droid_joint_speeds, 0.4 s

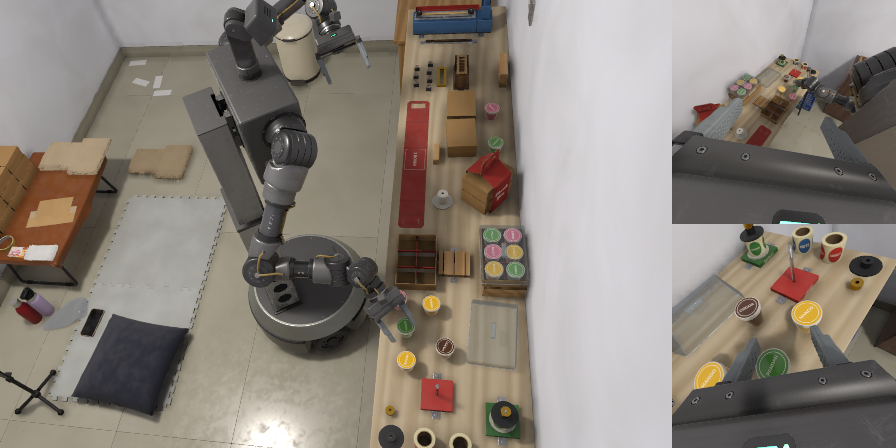R joints -40 14 39 119 19 -60 -140, 163 -691 908, 20 -76 -62, -97 -26 0, 70. L joints 101 14 -52 133 -61 1 -57, 311 -98 1378, -3 -87 -50, -99 10 -11, 110. Torso joints 847. Camera -107 -1326 2461, 13 57 -81, 91 -39 -13

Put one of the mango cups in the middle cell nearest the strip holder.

[-0.47, 0.22, 0.42, -0.27, -1.18, 0.70, 0.96, 0.36, 0.00, 0.00, 0.00, 0.00, 0.00, 0.00, 0.00, 0.00, 0.000]
